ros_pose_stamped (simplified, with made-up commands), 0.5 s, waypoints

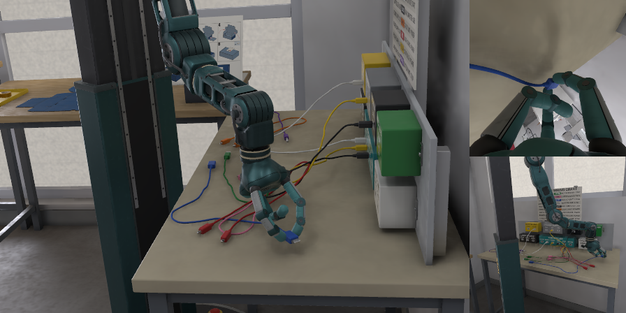R 523 -82 35, 63 -14 -77, 75 -17 64, 27, tips 0 29 107, 16 9 152, -15 8 151. Base. Camera 1245 -815 554, -72 62 -33, 67 74 -7
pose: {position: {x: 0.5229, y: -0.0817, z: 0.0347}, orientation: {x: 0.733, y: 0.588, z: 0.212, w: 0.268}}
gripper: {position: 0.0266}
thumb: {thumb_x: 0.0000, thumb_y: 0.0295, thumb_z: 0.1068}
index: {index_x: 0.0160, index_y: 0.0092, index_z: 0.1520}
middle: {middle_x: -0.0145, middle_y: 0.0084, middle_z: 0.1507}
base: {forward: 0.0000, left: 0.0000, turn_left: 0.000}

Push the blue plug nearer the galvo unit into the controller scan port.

pose: {position: {x: 0.4163, y: -0.0089, z: 0.0949}, orientation: {x: 0.609, y: 0.715, z: 0.261, w: 0.222}}
gripper: {position: 0.0116}
thumb: {thumb_x: 0.0000, thumb_y: 0.0294, thumb_z: 0.1068}
index: {index_x: -0.0026, index_y: -0.0016, index_z: 0.1413}
middle: {middle_x: 0.0026, middle_y: -0.0015, middle_z: 0.1413}
